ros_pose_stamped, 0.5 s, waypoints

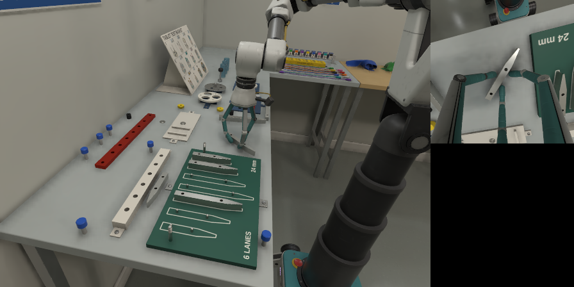R 397 -154 16, 0 0 -100, 69 73 -1, 34, tips 0 -22 200, 21 12 200, -21 12 200. Base. Camera 378 591 473, 11 -84 -54, -98 -17 7
pose: {position: {x: 0.3967, y: -0.1540, z: 0.0157}, orientation: {x: -0.370, y: -0.929, z: 0.003, w: 0.001}}
gripper: {position: 0.0344}
thumb: {thumb_x: 0.0000, thumb_y: -0.0221, thumb_z: 0.2001}
index: {index_x: 0.0212, index_y: 0.0124, index_z: 0.1997}
middle: {middle_x: -0.0210, middle_y: 0.0119, middle_z: 0.2001}
base: {forward: 0.0000, left: 0.0000, turn_left: 0.000}

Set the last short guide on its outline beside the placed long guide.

pose: {position: {x: 0.3967, y: -0.1539, z: 0.0158}, orientation: {x: -0.370, y: -0.929, z: 0.002, w: 0.002}}
gripper: {position: 0.0098}
thumb: {thumb_x: 0.0000, thumb_y: -0.0003, thumb_z: 0.1981}
index: {index_x: 0.0168, index_y: 0.0084, index_z: 0.1988}
middle: {middle_x: -0.0158, middle_y: 0.0092, middle_z: 0.1983}
